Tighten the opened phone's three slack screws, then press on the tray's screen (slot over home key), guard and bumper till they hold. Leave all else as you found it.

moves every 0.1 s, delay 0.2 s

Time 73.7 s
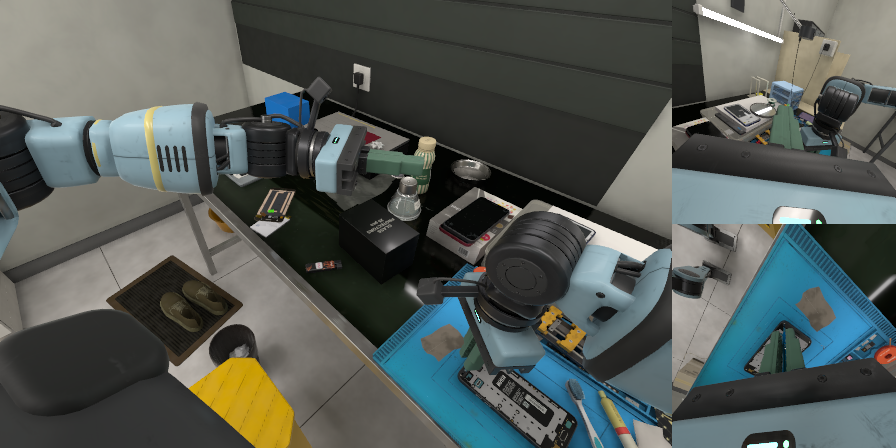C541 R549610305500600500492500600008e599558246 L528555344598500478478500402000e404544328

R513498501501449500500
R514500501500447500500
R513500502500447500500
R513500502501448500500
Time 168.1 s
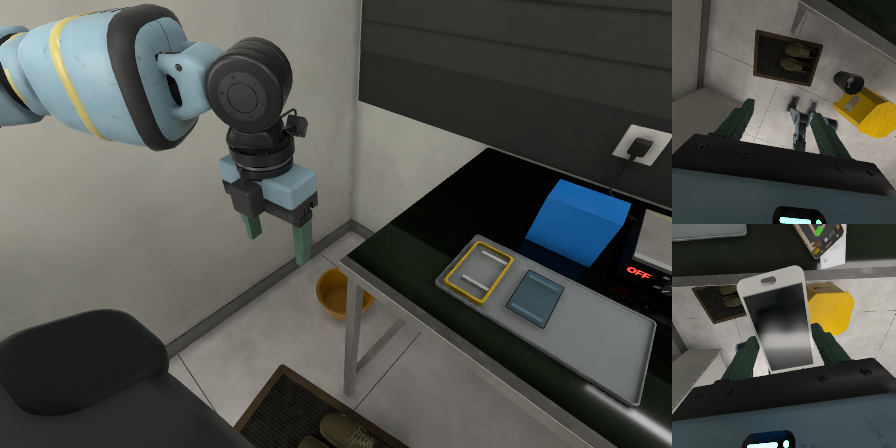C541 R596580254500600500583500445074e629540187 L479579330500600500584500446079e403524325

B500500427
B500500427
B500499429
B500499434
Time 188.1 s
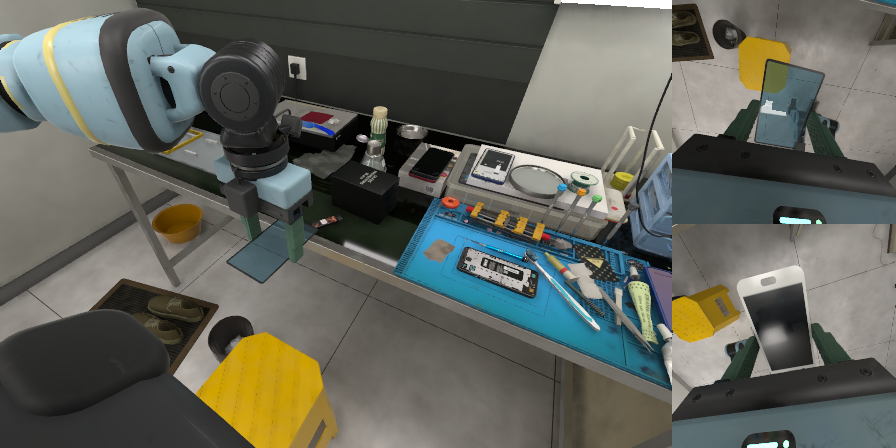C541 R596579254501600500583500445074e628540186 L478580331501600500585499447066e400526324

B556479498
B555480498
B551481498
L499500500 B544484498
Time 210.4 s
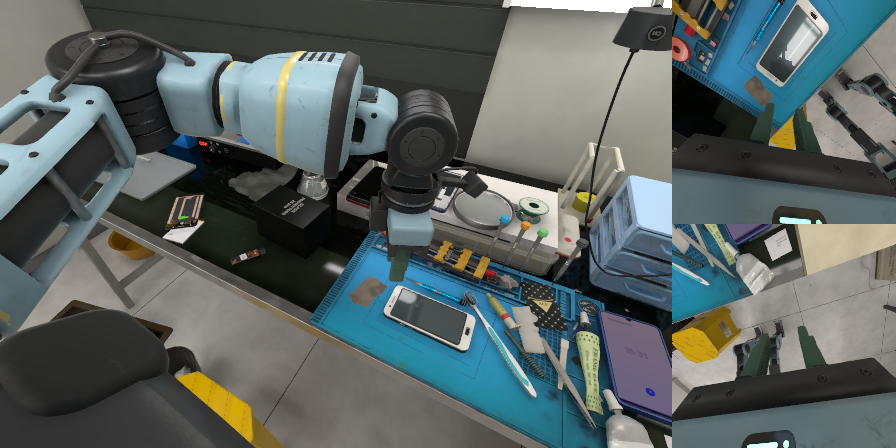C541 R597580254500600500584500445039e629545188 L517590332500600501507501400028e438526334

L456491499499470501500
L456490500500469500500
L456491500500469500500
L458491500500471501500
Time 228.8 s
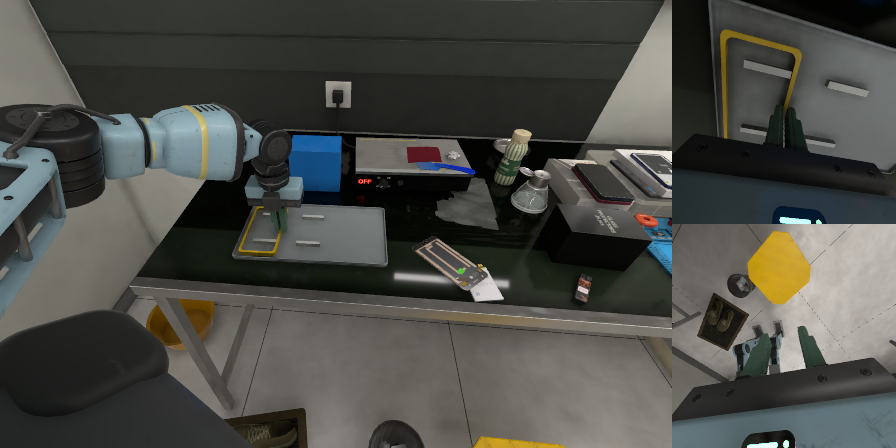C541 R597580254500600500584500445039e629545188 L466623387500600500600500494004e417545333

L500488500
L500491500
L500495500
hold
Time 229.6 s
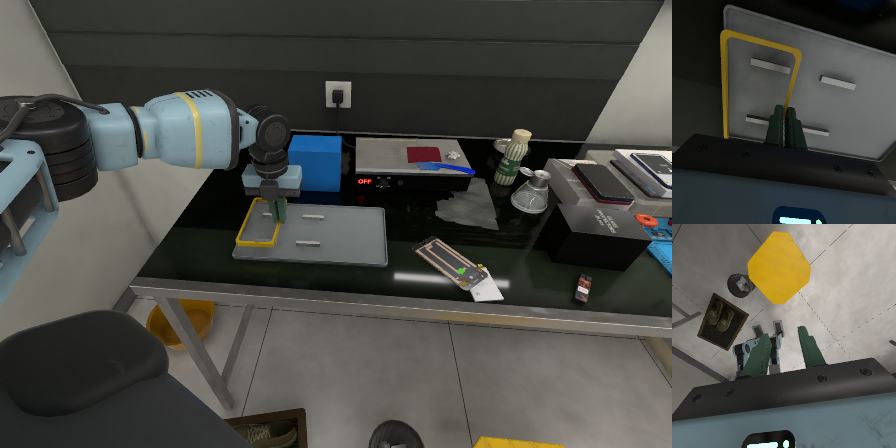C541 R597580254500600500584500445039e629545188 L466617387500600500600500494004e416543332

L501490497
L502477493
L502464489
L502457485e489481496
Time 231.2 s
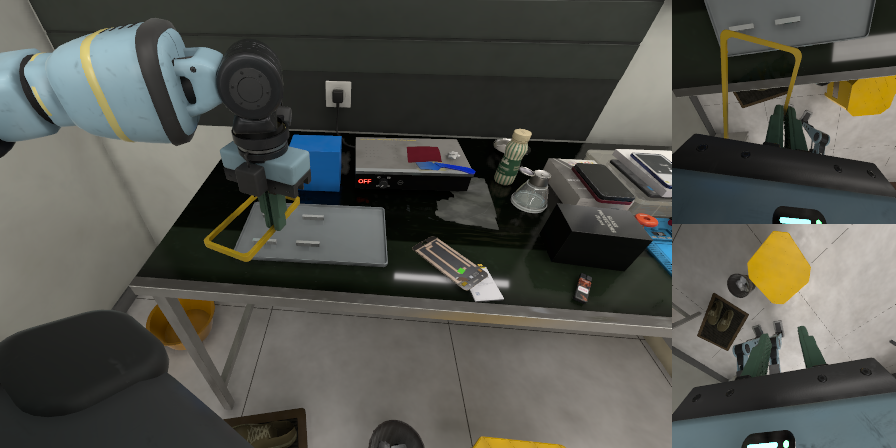C541 R597579254500600500584500445039e629545188 L476582343500600500591500458004e402529325

L503498485e501497500
hold
L501500500500500500500
hold
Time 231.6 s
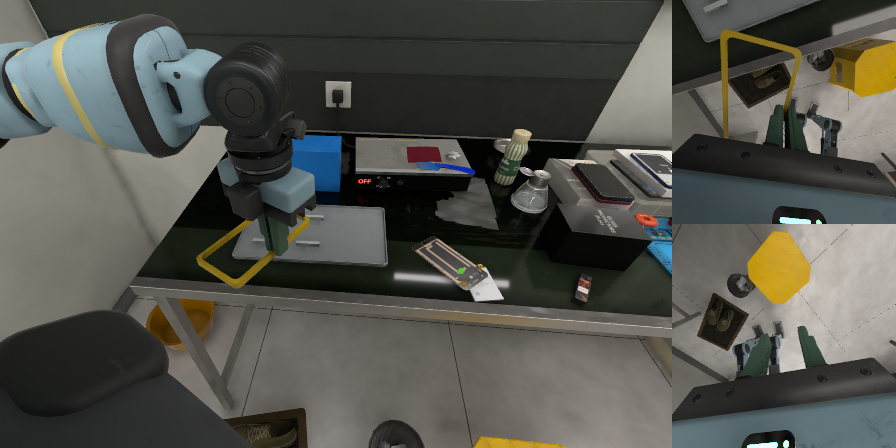C541 R597580254500600500584500445039e629545188 L479580330500600500584500446004e403528326

L500500500
B499497501
B497493503
B494488505
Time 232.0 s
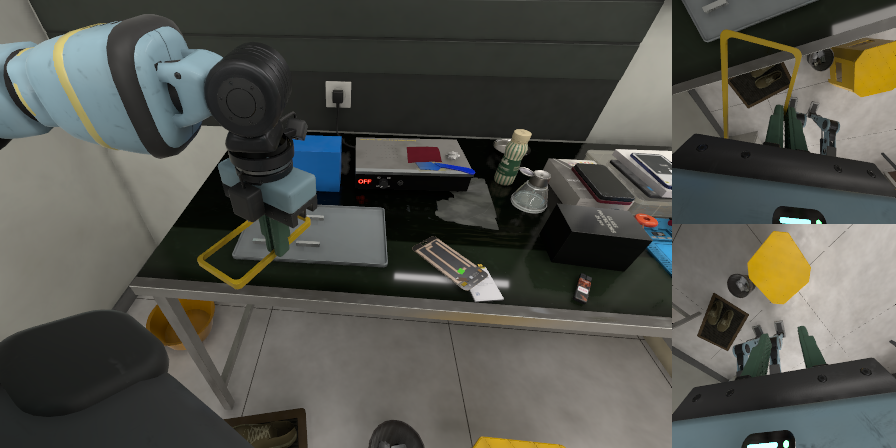C541 R597580254500600500584500445039e629545188 L479580330500600500584500446004e403528325

B492483507
B490479509
B488475510
B486472511
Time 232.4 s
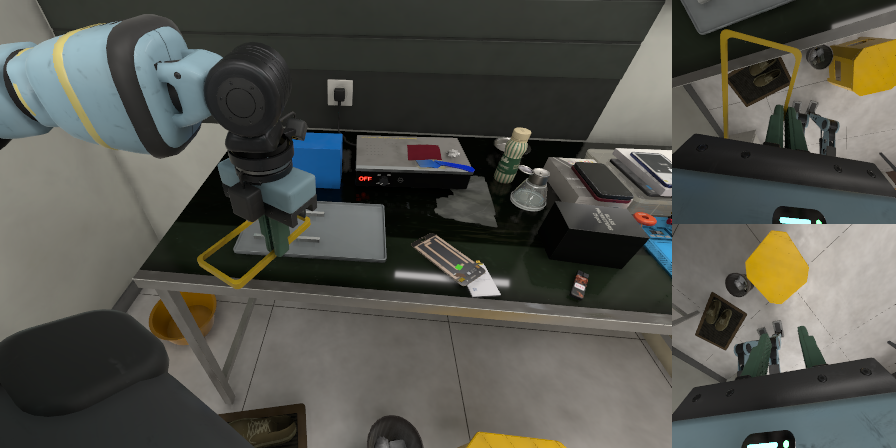C541 R597579254500600499584500445039e629545188 L479581330500600500584500446004e403528325

B485469513
B484466514
B483465514
B483464515
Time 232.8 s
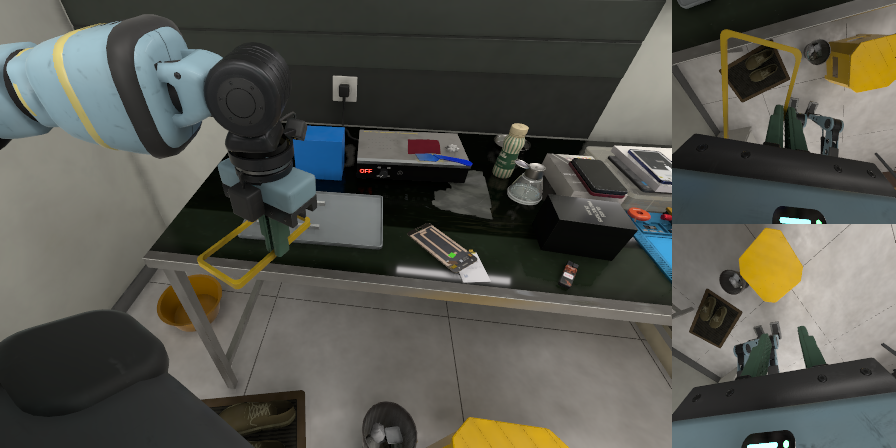C541 R597580254500600500584500445039e629545188 L479581330500600500584500446004e403528325

B483463515
B483464515
B484465514
B484467513
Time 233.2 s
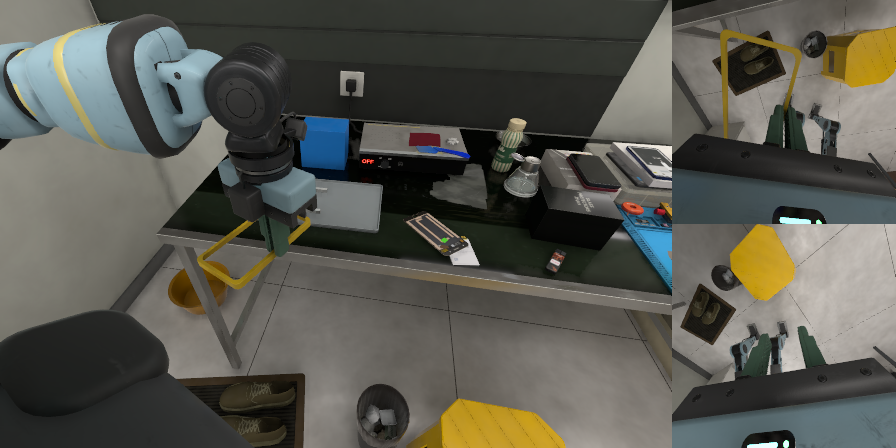C541 R597580254500600500584500445039e630545187 L479580330500600500584500446004e403528323

B485469513
B487472512
B489475510
B490480508
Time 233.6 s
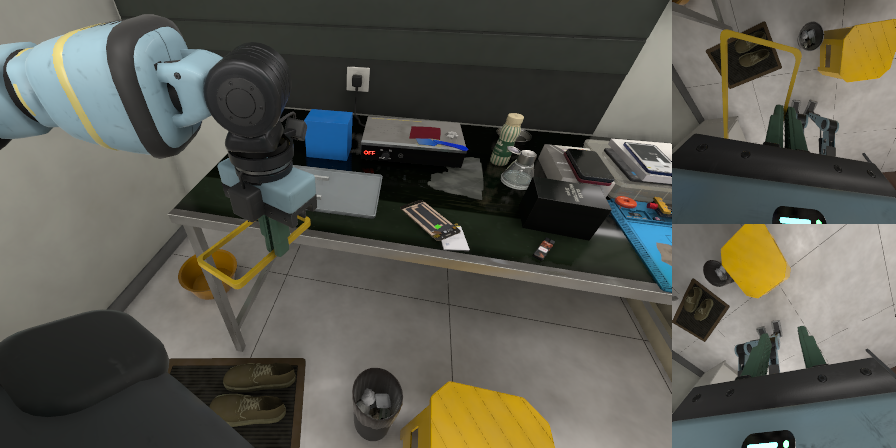C541 R597580254500600500584500445039e629545188 L479580330500600500584500446004e403528326

B492484507
B494488505
B497493503
hold
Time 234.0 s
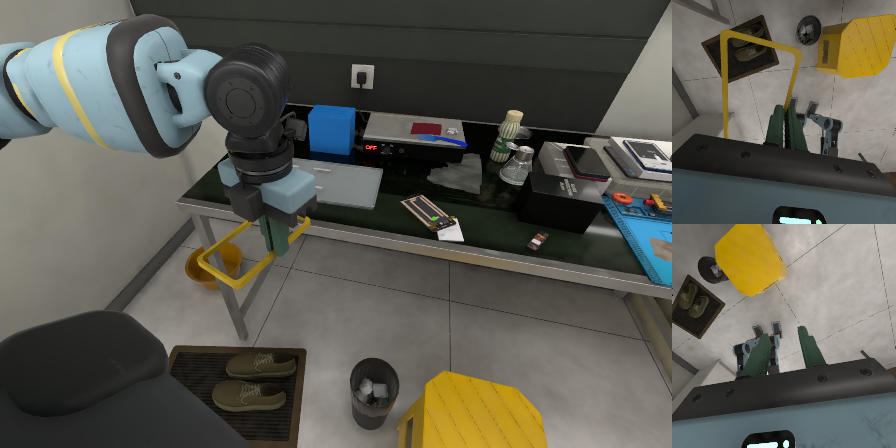C541 R597580254500600500584500445039e629545188 L479580330500600500584500446004e403528325

B500498500
B501496501
B502492502
B503489502
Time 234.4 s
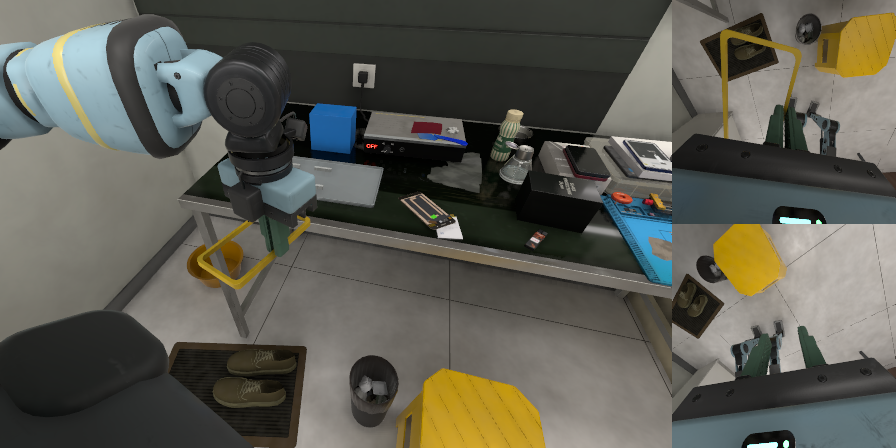C541 R597579254500600499584500445039e630545188 L479581330500600500584500446004e403528325

B503486502
B503483503
B504481504
B505479505
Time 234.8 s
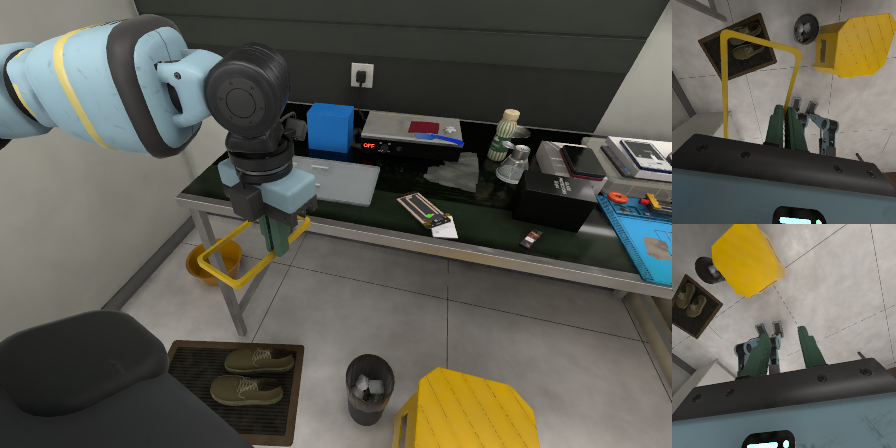C541 R597580254500600500584500445039e630545187 L479581330500600500584500446004e404528325

B506476505
B507473505
B507472506
B507470507
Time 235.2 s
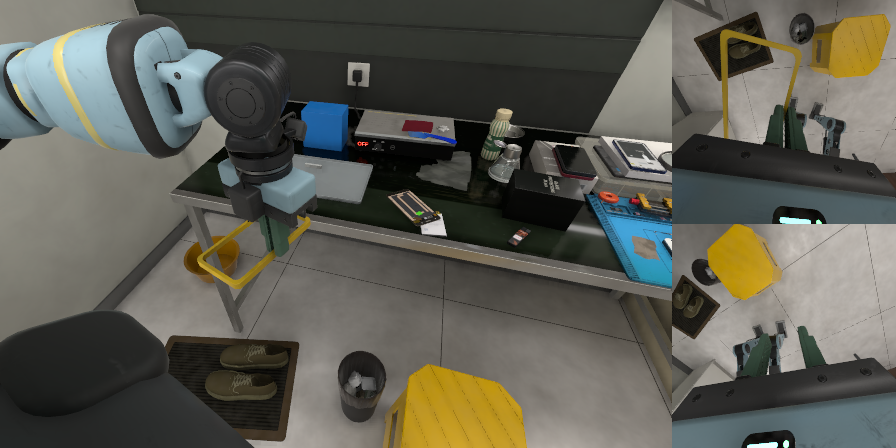C541 R597579254500600500584500445039e629545188 L479581330500600500584500446004e403528325

B508468507
B508466507
B508465507
B509464507
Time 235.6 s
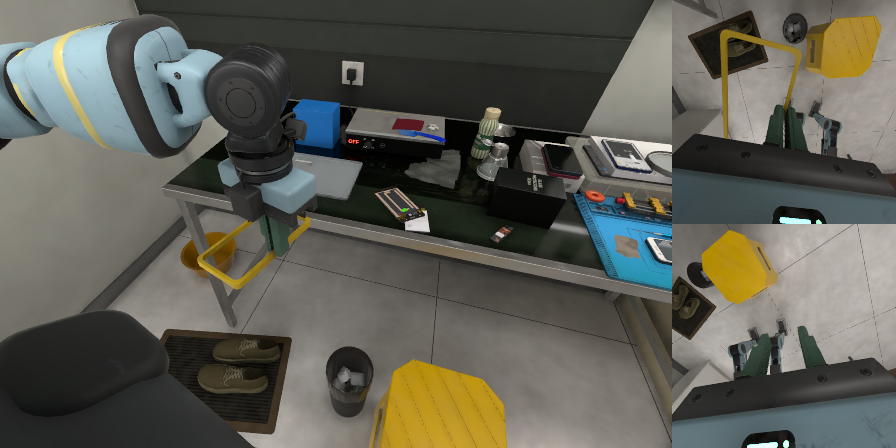C541 R597579254500600500584500445039e631545188 L479581330500600500584500446004e404528325

B509463507
B509462508
B509462508
B510462508
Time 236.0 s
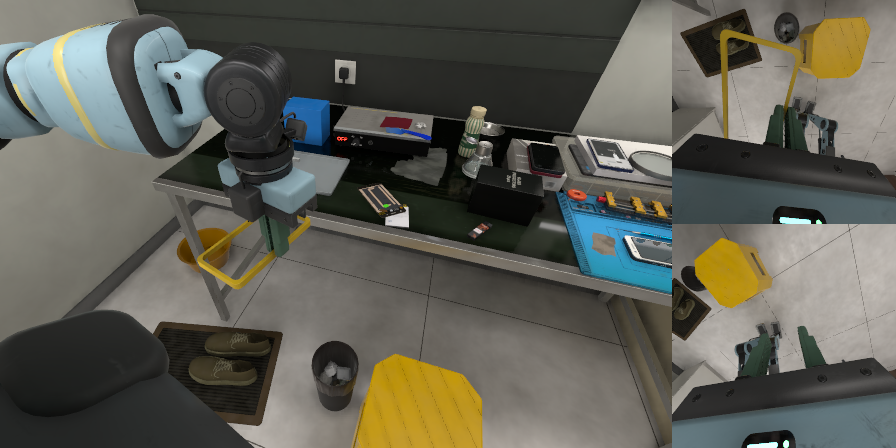C541 R597580254500600500584500445039e631545187 L479581330500600500584500446004e404528324

B510461508
B509461508
B509462508
B509463507
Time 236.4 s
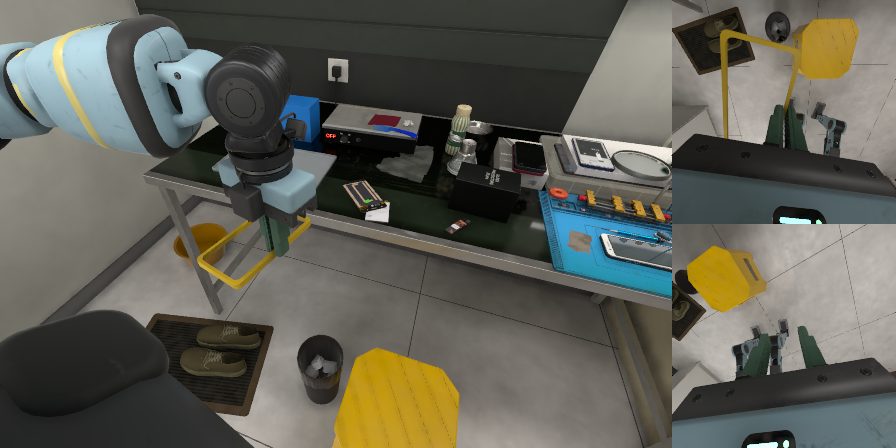C541 R597579254500600500584500445039e629545188 L479581330500600500584500446004e403528325

B509463507
B509464507
B509466507
B508467507
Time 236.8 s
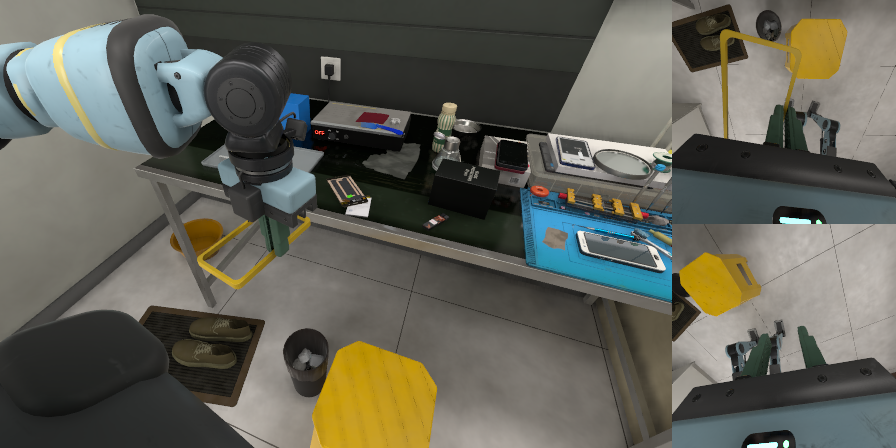C541 R597579254500600500584500445039e629545188 L479581330500600500584500446004e403528325

B507469507
B507471506
B507473505
B506475505
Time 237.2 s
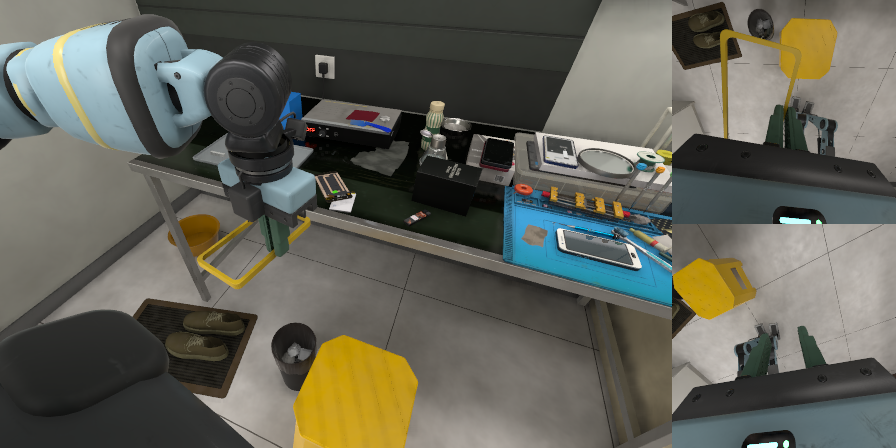C541 R597580254500600500584500445039e629545188 L479580330500600500584500446004e403528326

B505477505
B505479504
B504482504
B504485503
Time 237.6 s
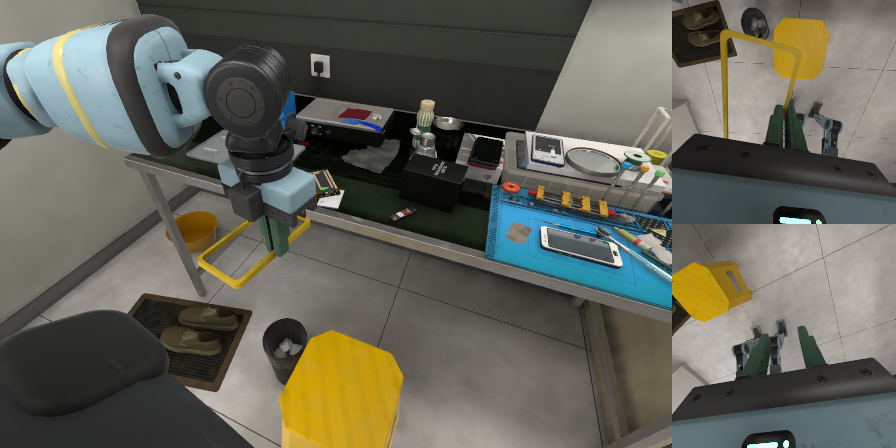C541 R597580254500600500584500445039e629545188 L479580330500600500584500446004e403528325

B503488503
B502491502
B501494501
B501497500
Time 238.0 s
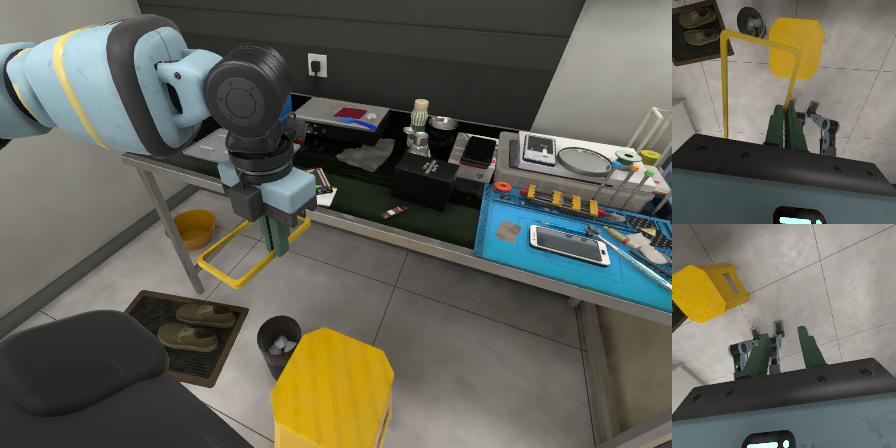C541 R597580254500600500584500445039e629545188 L479580330500600500584500446004e403528325

B501498501
B504495502
B507490503
B511484504
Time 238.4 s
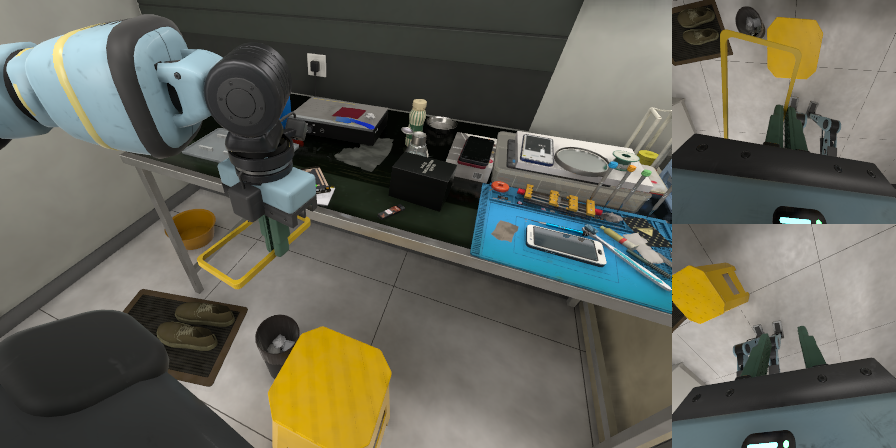C541 R597579254500600500584500445039e630545188 L479581330500600500584500446004e403528325

B515479506
B519475507
B522471508
B523468509
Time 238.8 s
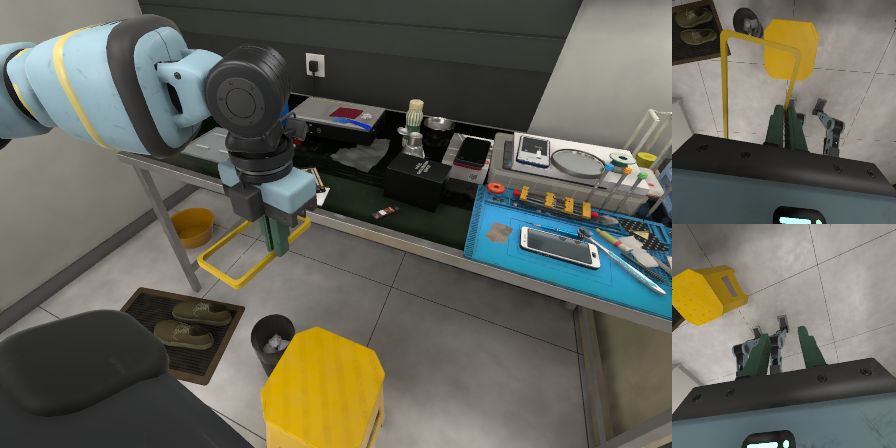C541 R597579254500600500584500445039e631545189 L479580330500600500584500446004e404528326

B525467510
B526466510
B526465510
B525465510
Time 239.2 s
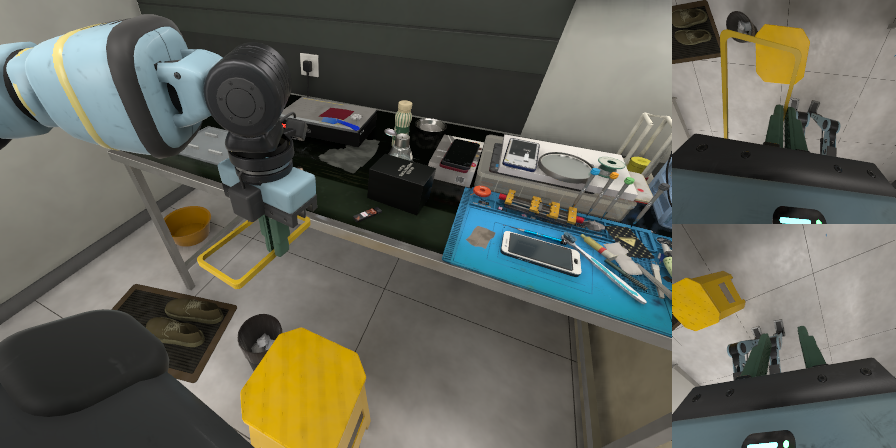C541 R597580254500600500584500445039e629545188 L479580330500600500584500446004e403528326

B524467509
B523469509
B521472508
B518476507
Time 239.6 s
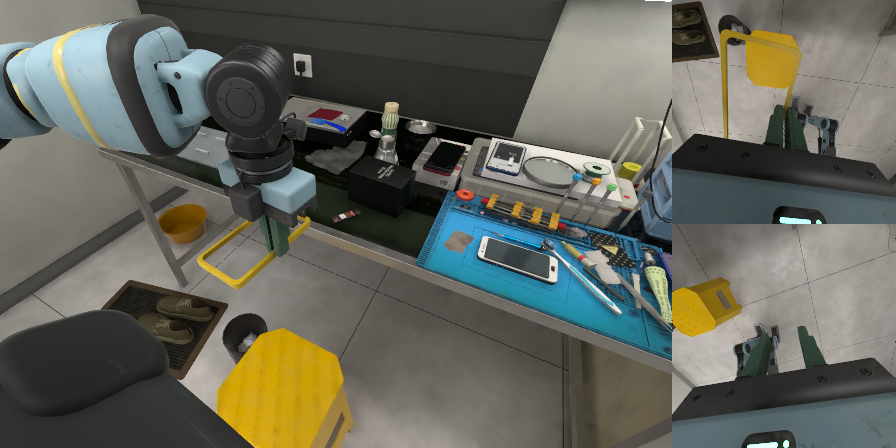C541 R597580254500600500584500445039e631545189 L479580330500600500584500446004e404528326

B514481505
B510486504
B507491503
hold
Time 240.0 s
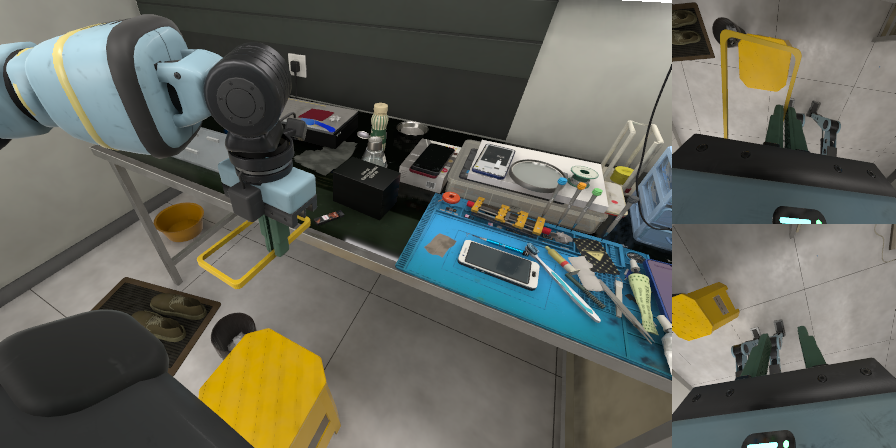C541 R597580254500600500584500445039e628545188 L479580330500600500584500446004e402528325

B507497500
B517494500
B530489501
B542484501
